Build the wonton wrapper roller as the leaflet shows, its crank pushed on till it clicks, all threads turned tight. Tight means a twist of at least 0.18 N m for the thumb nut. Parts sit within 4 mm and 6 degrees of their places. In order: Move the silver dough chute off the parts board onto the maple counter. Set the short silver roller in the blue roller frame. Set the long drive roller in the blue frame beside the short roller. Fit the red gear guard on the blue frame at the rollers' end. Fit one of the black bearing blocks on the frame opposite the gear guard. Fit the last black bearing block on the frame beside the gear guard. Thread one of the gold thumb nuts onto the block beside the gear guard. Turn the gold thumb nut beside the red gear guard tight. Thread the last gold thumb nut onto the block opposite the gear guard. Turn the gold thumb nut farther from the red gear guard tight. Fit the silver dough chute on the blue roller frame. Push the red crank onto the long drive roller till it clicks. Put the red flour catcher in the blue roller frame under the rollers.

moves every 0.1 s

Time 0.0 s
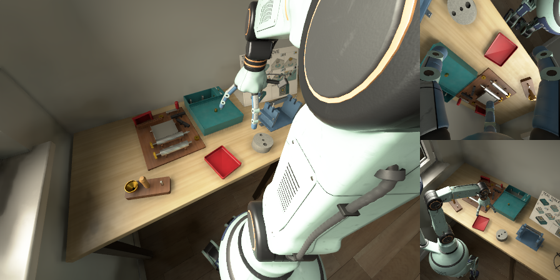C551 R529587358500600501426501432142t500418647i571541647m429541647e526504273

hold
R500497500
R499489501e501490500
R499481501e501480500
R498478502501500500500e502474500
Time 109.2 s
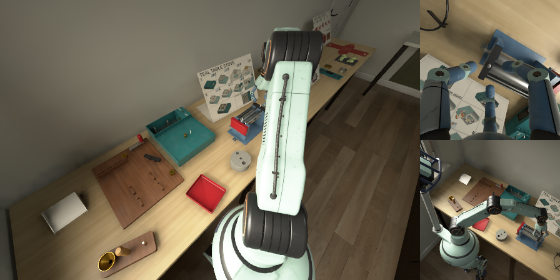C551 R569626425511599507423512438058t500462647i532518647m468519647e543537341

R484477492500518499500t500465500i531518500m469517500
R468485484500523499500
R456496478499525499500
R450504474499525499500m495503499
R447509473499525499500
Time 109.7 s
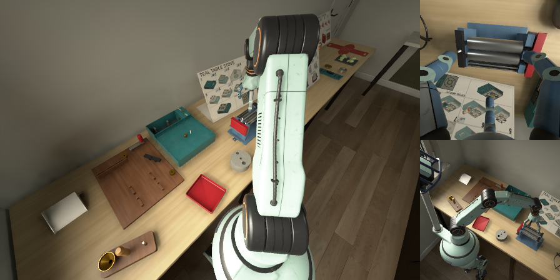C551 R549622415514599501404514476119t500432647i558534647m442533647e534529335

R448510473500525499500
R448510473500525499500
R448510473499525500500
R449510474499525500500
R449510474499524500500
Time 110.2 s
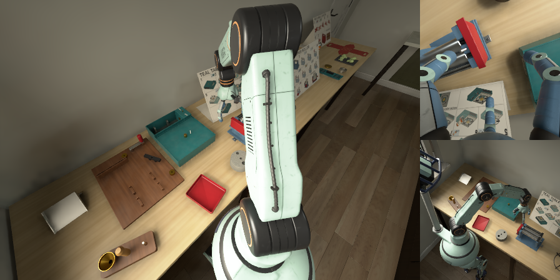C551 R520628400514599494404515522120t500432647i559534647m441534647e521525329

R449510474499524500500
R448510473500525499500
R449509473500525499500
R448509473500525500500
R449509474500524500500
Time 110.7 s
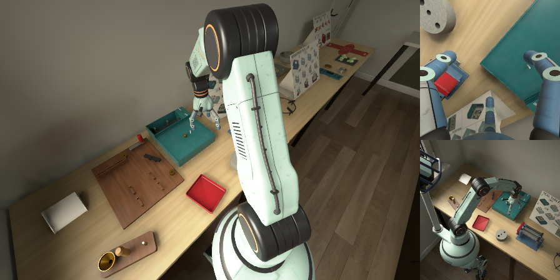C551 R491633386511599488424516562120t500432647i559534647m441534647e510525325

R449510473499525500500
R449510474499525500500
R449510474500525500500
R449510474500525500500
R448511473500525500500
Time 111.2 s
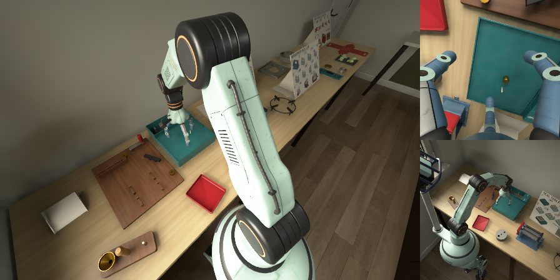C551 R463639372506598484460517590120t500432647i559534647m441534647e499527322

R448510473500524500500
R448510473500524500500
R448510474500525500500
R450510474500525500500
R453512475500524500500
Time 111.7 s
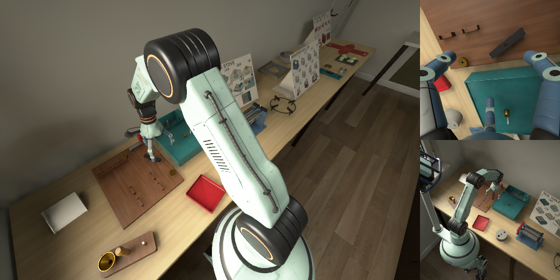C551 R437644358500598482500518598120t500432647i559534647m441534647e486532318

R458514479500522501500
R470519485500518501500
R483522492500514500500
R492521496500510500500
R498518499500507501500
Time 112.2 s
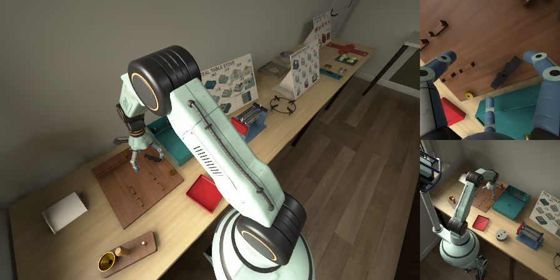C551 R423655351495598483532518593120t500432647i559534647m441534647e478538318

R501510500
hold
R500500500500500500500
hold
R500501500
R500504501
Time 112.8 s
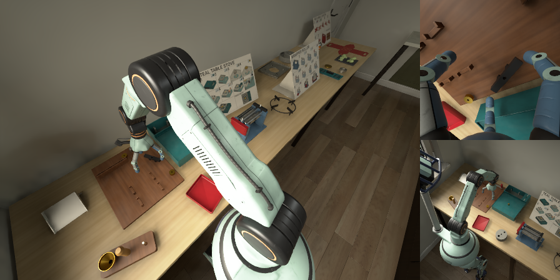C551 R423657351494598483533518593120t500432647i559534647m441534647e477539318

R501508502
R500509502501501501500
R500509501
R500507500500500500500
R500505500
